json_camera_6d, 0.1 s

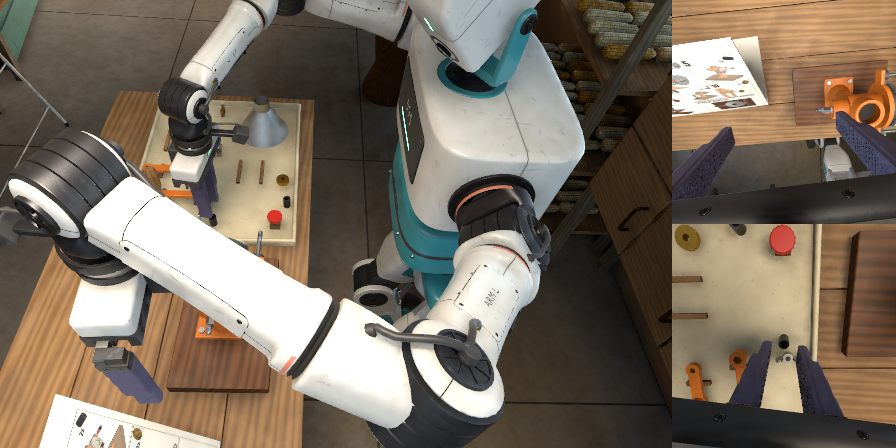R -256 -41 959, -6 60 80, -15 79 -60, 32. L -202 124 545, -6 60 80, -6 -80 59, 128. Base. Camera 835, 6 -59 -80
{"right": {"position": [-0.256, -0.041, 0.959], "rotation": [0.987, 0.156, -0.038, -0.148, 0.788, -0.597], "gripper": 0.032}, "left": {"position": [-0.202, 0.124, 0.545], "rotation": [-0.996, 0.010, -0.084, -0.059, -0.803, 0.594], "gripper": 0.128}, "base": [0.000, 0.000, 0.000]}

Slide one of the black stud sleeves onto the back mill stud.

{"right": {"position": [-0.256, -0.037, 0.964], "rotation": [0.987, 0.158, -0.040, -0.150, 0.787, -0.599], "gripper": 0.032}, "left": {"position": [-0.202, 0.125, 0.545], "rotation": [-0.996, 0.011, -0.084, -0.059, -0.803, 0.593], "gripper": 0.128}, "base": [0.000, 0.000, 0.000]}
